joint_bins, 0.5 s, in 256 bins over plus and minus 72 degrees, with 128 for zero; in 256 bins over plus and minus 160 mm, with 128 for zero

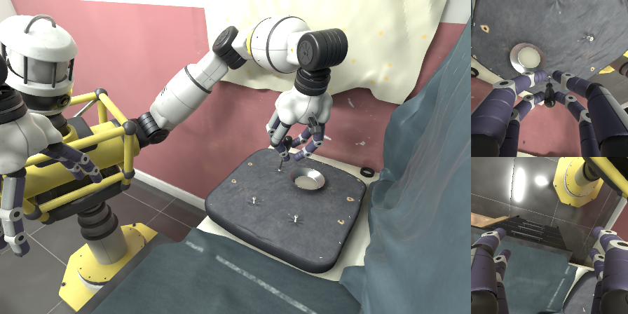R joints 126 20 -65 101 125 -115 -30, 479 -83 217, 0 0 -100, -58 81 0, 202, tips 29 -117 235, 29 116 235, -29 116 235, -29 -116 235. L joints 157 35 -142 71 -49 112 -108, 685 561 206, -22 12 -97, -55 -83 3, 11, tips 29 19 235, 29 -18 235, -29 -22 235, -29 24 235. Torso joints 222. Camera 1106 -32 672, -62 53 -58, 65 76 0

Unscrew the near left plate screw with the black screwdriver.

128 128 128 128 128 128 128 255 128 128 128 128 128 128 128 128 128 128 128 128 131 126 120 126 128 126 216 15 128 128 128 128 128 128 128 128 128 128 128 128 128
